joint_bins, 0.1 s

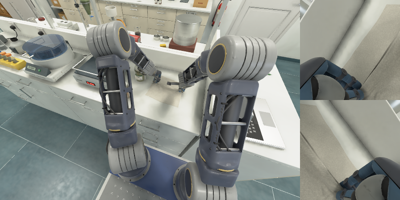R joints -14 32 7 115 -102 15 116, 709 20 40, 0 0 -100, 100 0 0, 0, tips 12 31 105, 18 43 106, 3 43 106, -11 38 102. L joints 33 37 26 111 48 4 -80, 734 195 41, 0 0 -100, -96 28 0, 0, tips 13 -32 105, 18 -43 105, 4 -42 105, -10 -38 103. Torso joints 552. Camera 132 26 635, 57 21 -80, 35 -94 0

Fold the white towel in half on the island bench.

127 127 127 128 135 127 122 0 128 128 128 128 128 128 128 128 128 128 128 128 126 126 126 128 128 130 130 0 128 128 128 128 128 128 128 128 128 128 128 128 128
